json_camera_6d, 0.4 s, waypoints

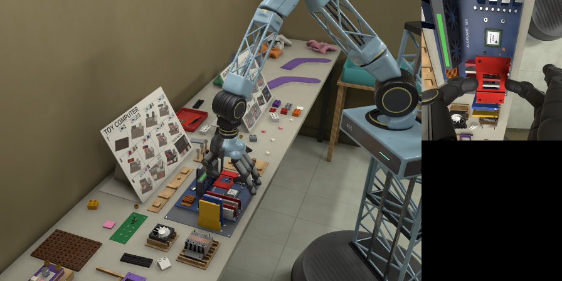R 53 132 1574, -2 86 50, 93 20 -32, 47, tips 0 -36 159, 30 103 172, 0 34 161, -30 104 172. Camera 1015, 1 -87 -50
{"arm": {"position": [0.053, 0.132, 1.574], "rotation": [0.374, -0.461, 0.805, 0.927, 0.201, -0.316], "gripper": 0.047, "thumb": [0.000, -0.036, 0.159], "index": [0.030, 0.103, 0.172], "middle": [0.000, 0.034, 0.161], "ring": [-0.030, 0.104, 0.172]}}

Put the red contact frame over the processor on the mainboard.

{"arm": {"position": [0.076, 0.152, 1.653], "rotation": [0.379, -0.465, 0.800, 0.925, 0.201, -0.322], "gripper": 0.032, "thumb": [0.000, -0.034, 0.158], "index": [0.030, 0.104, 0.172], "middle": [0.000, 0.030, 0.160], "ring": [-0.030, 0.104, 0.172]}}
